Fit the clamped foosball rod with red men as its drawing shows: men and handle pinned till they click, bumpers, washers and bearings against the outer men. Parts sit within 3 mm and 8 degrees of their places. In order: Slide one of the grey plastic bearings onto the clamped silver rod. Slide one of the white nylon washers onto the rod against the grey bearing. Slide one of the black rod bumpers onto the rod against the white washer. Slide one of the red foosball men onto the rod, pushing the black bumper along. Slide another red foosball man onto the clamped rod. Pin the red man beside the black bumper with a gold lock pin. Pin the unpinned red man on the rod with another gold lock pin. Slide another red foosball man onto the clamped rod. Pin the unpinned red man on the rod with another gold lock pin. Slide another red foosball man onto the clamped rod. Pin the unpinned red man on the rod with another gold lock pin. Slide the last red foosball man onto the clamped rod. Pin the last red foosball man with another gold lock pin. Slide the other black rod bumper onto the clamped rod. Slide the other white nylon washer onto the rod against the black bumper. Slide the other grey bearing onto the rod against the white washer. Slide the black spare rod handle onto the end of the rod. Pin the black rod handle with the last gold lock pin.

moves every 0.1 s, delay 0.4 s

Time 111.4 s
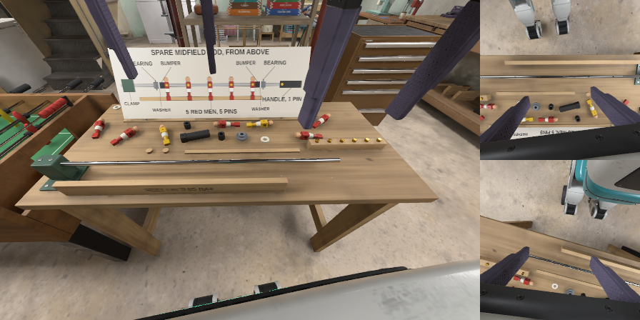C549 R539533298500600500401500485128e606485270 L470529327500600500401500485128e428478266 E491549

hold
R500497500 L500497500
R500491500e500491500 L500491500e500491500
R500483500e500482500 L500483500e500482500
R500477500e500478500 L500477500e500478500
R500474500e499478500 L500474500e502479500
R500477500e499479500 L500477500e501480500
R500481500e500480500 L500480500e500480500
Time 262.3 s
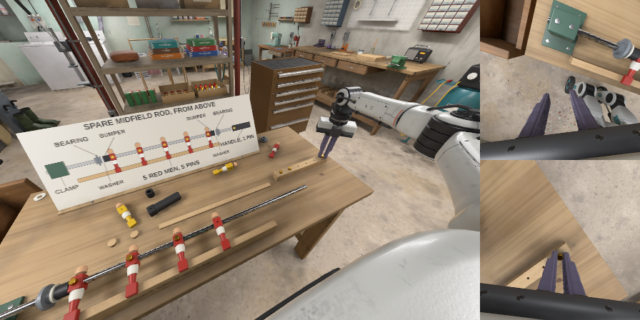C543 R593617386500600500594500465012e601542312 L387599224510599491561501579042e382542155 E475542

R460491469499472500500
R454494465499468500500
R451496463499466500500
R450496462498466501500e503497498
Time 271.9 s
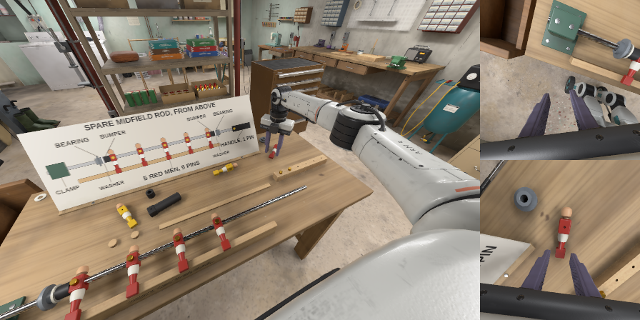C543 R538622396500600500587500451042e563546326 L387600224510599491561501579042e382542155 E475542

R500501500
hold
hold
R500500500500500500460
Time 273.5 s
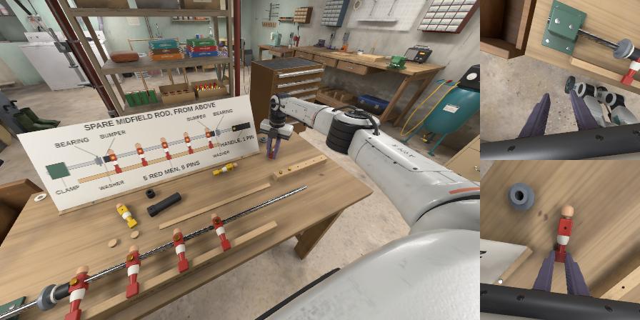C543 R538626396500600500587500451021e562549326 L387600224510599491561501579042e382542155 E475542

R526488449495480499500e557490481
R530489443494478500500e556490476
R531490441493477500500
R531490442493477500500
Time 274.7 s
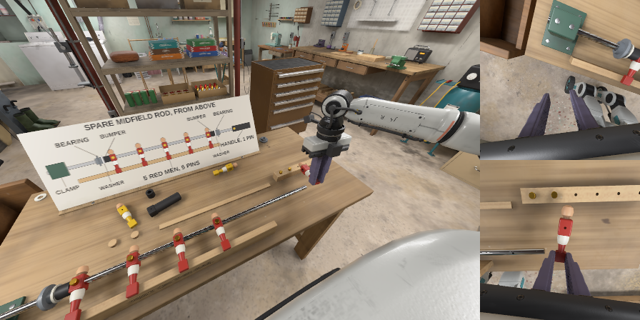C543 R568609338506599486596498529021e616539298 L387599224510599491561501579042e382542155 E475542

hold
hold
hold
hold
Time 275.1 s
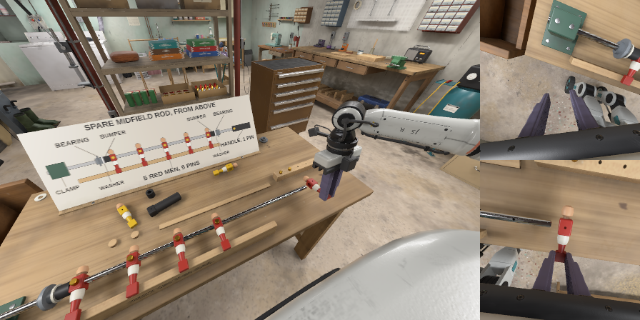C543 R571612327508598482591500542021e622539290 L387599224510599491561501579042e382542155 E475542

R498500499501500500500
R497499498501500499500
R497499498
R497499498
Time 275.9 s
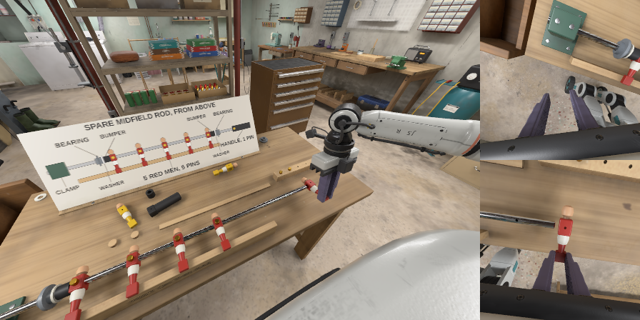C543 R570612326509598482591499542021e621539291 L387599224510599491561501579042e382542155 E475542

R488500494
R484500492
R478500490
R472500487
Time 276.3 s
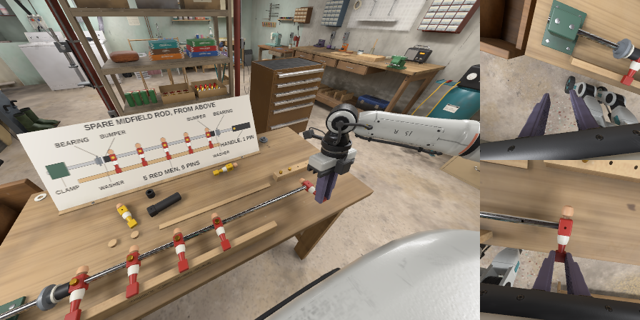C543 R567612325509598482591499542021e621539292 L387599224510599491561501579042e382542155 E475542

R466500484e483499521
R460500481
R456500479
R454500479
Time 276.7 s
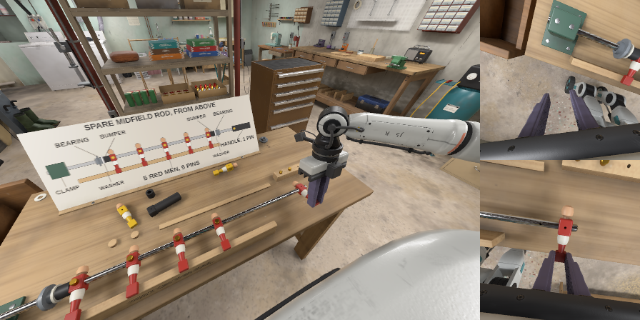C543 R558612321509598483591499542021e618540295 L387599224510599491561501579042e382542155 E475542

R455500479
R458500480
R463500483e467502520
R469500486e469499516
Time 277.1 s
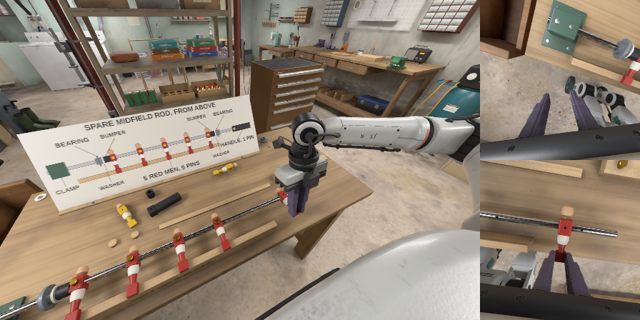C543 R540612313510598483591499542021e609541306 L387600224510599491561501579042e382542155 E475542

R476500489
R482500491
R489500495
R495501498
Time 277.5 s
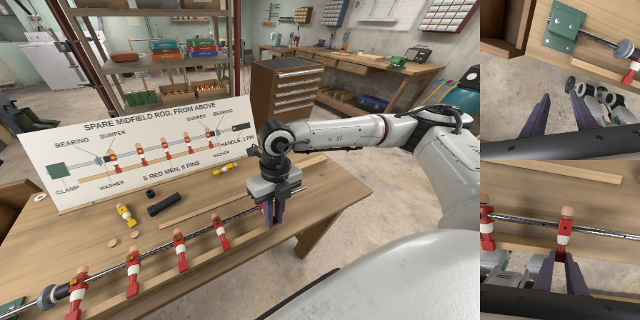C543 R523612305510598483591499542021e593542317 L387600224510599491561501579042e382542155 E475542

R498502499503500501500
R499504499505500502500
R500503500504500502500
hold
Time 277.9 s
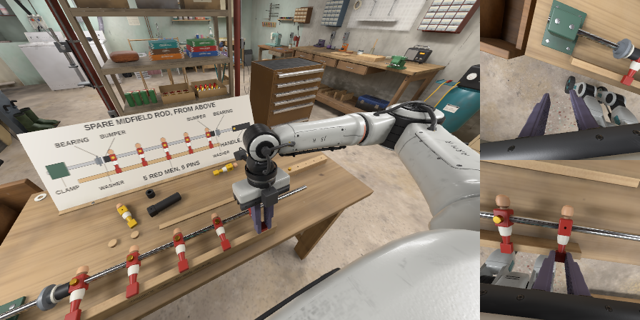C543 R516612302509598482591499542021e584542321 L387600224510599491561501579042e382542155 E475542

hold
hold
R500500500499500500521
hold
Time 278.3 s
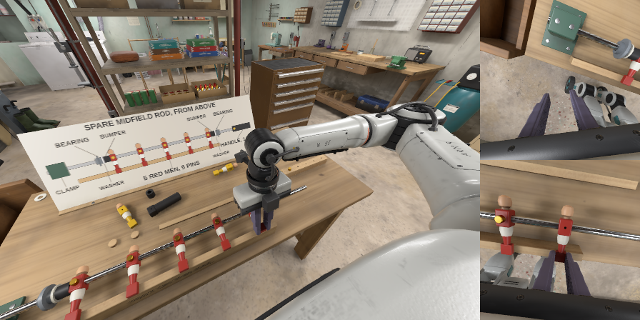C543 R515613302507599488591499542021e585543321 L387600224510599491561501579042e382542155 E475542

hold
hold
hold
hold
R500497500
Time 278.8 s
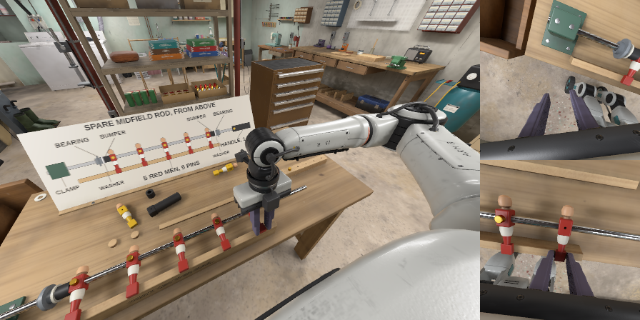C543 R515613301506599487591499542038e585543321 L387600224510599491561501579042e382542155 E475542

R500490500
R502484504501499500488
R506481511501497501500
R513486523501492501500
R521496538501487502500
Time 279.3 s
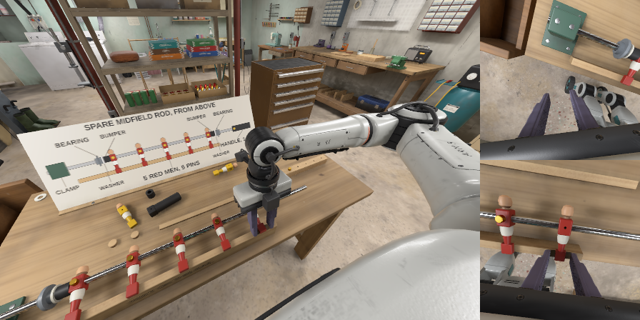C543 R515612301507599487591499542042e585542321 L387599224510599491561501579042e382542155 E475542

R526504547501484503500
R528507550502483503500
R527507551503483503500
R527507550503483502500
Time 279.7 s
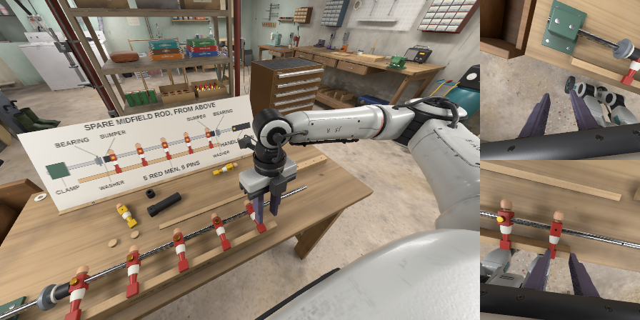C543 R518606307506599489588500547038e589539319 L387600224510599491561501579042e382542155 E475542

R528507550503483502500
R527507551503483502500e509497494
R526507550503483502500
R525506548503484502500
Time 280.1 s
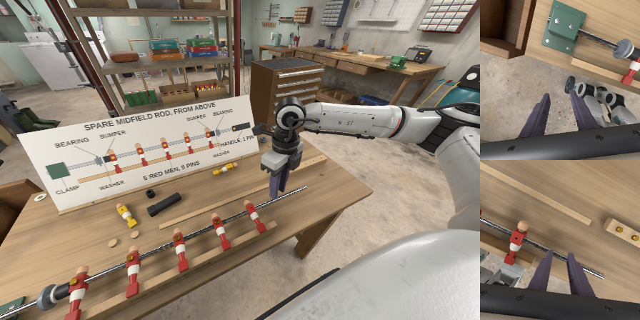C543 R532608331503600493571503570030e600540313 L387600224510599491561501579042e382542155 E475542

R523506541503486501500
R518504534503488501500
R512503525503491501500
R507502516502494500500
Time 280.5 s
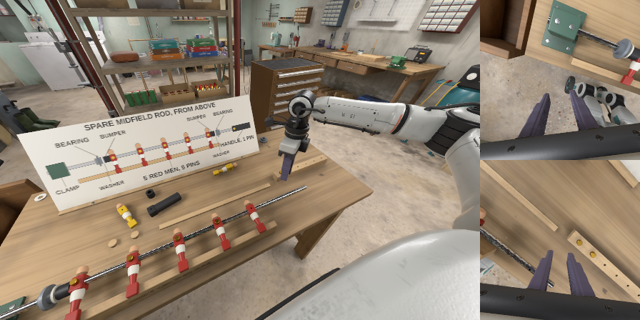C543 R543611351502600496554502584030e603540310 L387600224510599491561501579042e382542155 E475542

R504501509501497500500
hold
hold
hold
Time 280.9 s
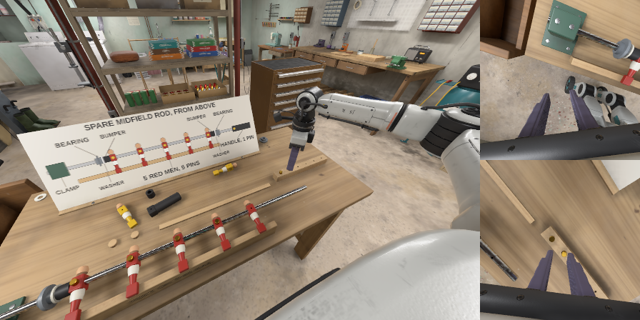C543 R552613366500600500537500593030e602541311 L387600224510599491561501579042e382542155 E475542

hold
R500503500
R500506500
R500510499
R500512499
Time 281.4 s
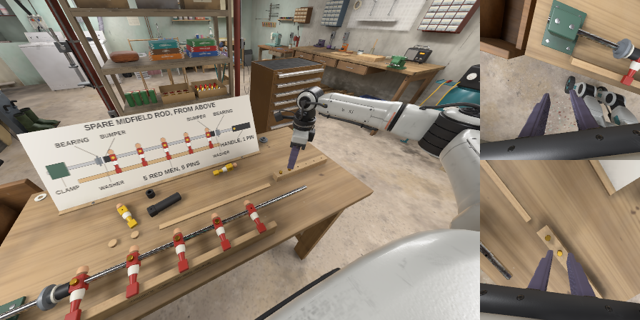C543 R552613368500600500535500594030e602541311 L387600224510599491561501579042e382542155 E475542

R500510500
R500508501
R500506500
R500503500
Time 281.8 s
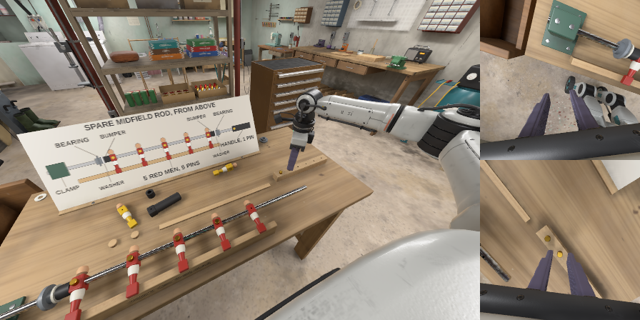C543 R552616368500600500535500594030e602542311 L387600224510599491561501579042e382542155 E475542

hold
R500500500500500500470
hold
hold
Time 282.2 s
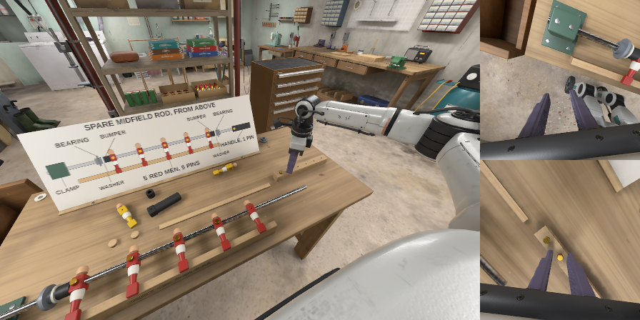C543 R552620368500600500535500594030e601543312 L387600224510599491561501579042e382542155 E475542

hold
hold
hold
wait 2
R500492500
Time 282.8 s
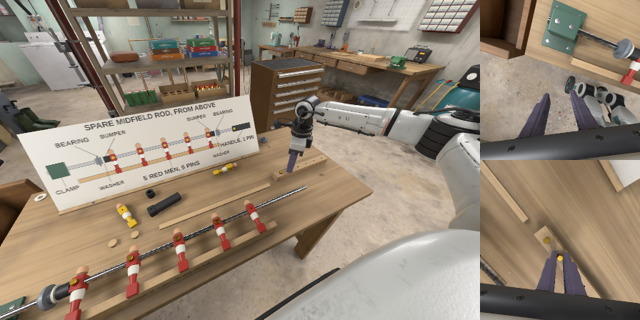C543 R552620368500600500535500594014e601543312 L387600224510599491561501579042e382542155 E475542

R500483500
R500473500
R498468497500498500500
R488473485500491500500
R476481472500484499500
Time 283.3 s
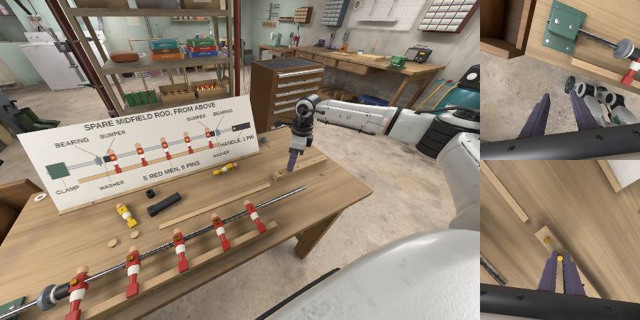C543 R552617368500600500535500594012e602543311 L387600224510599491561501579042e382542155 E475542

R468487462499478499500
R463489456499474500500e496494504
R461491454499473500500e492495506
R461492453499473499500e486496509
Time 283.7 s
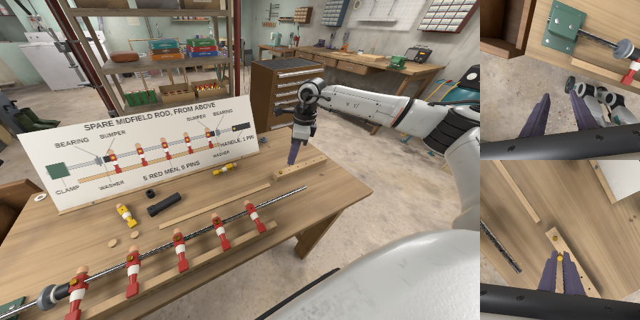C543 R548606363500600501526499597012e603539311 L387600224510599491561501579042e382542155 E475542

R461492453499473499500e482497512
R461492453499473500500e476497514
R461492454499473500500e472495515
R464493456499474499500
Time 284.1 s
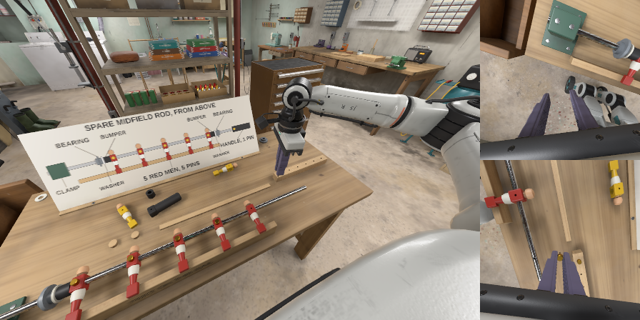C543 R534602347501600501492499600012e601538312 L387600224510599491561501579042e382542155 E475542

R474500468499482500500
R485507482499490500500
R494507493
hold
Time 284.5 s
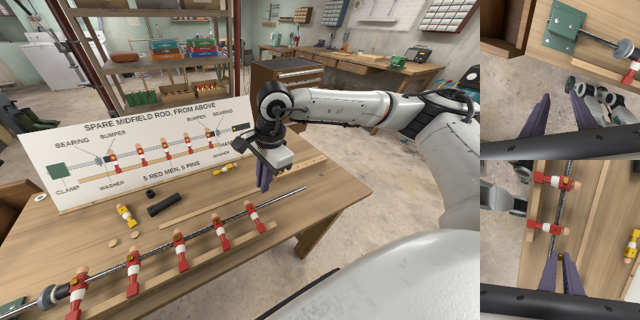C543 R517598326501600502452499588012e590536318 L387600224510599491561501579042e382542155 E475542

R500500500499500501500
hold
R500500500500500500500
hold
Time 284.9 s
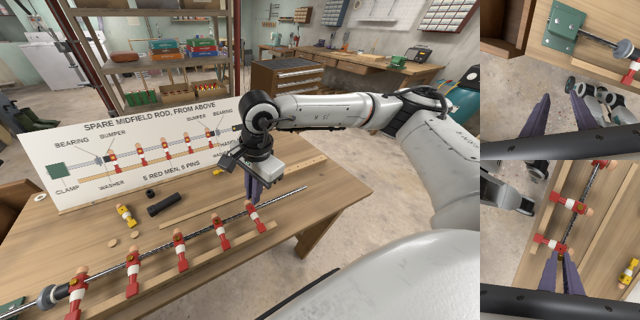C543 R509599316502600501436500577012e582536322 L387599224510599491561501579042e382542155 E475542

R499503500
R499506500501500500500
R498507499
R498506499
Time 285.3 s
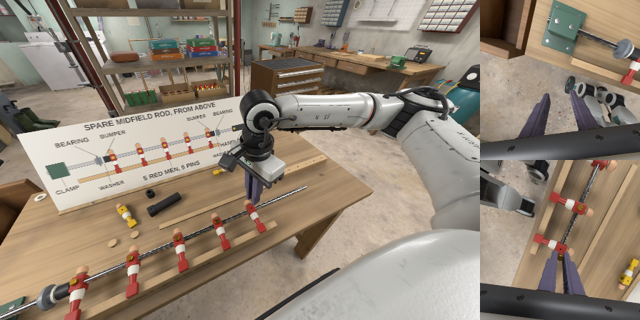C543 R509599316502600501436501577012e583536322 L387599224510599491561501579042e382542155 E475542

R500506500
R500506500
R500508500
R500510500
